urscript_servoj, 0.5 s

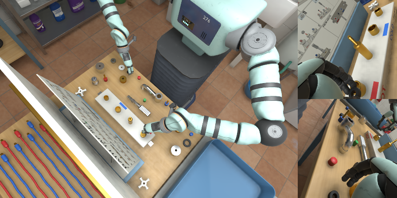R joints 52 75 -89 129 47 -29 30, 314 -172 36, 0 0 -100, 43 90 0, 39, tips 12 14 104, 20 65 105, 5 65 105. L joints 64 63 -78 111 62 -49 56, 483 167 92, -1 0 -100, -82 57 1, 13, tips 13 -25 104, 20 -52 106, 5 -50 105. Torso joints 272. Base. Camera 653 234 881, -32 -21 -92, -71 70 9
servoj([0.9162, 1.3039, -1.5505, 2.2463, 0.8172, -0.5148, 0.5170]) # right
rq_move(133) # right
set_thumb([0.012, 0.014, 0.104]) # right
set_index([0.020, 0.065, 0.105]) # right
set_middle([0.005, 0.065, 0.105]) # right
servoj([1.1216, 1.1055, -1.3607, 1.9307, 1.0763, -0.8507, 0.9730]) # left
rq_move(213) # left
set_thumb([0.013, -0.025, 0.104]) # left
set_index([0.020, -0.052, 0.106]) # left
set_middle([0.005, -0.050, 0.105]) # left
set_torso([0.272])
set_base([0.000, 0.000, 0.0000])

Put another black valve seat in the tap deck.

rq_move(132) # right
servoj([1.1253, 0.9965, -1.3606, 1.7800, 1.0678, -0.8335, 0.9531]) # left
rq_move(255) # left
set_thumb([0.014, -0.041, 0.099]) # left
set_index([0.019, -0.043, 0.103]) # left
set_middle([0.005, -0.044, 0.102]) # left
set_base([0.000, 0.000, -0.0002])
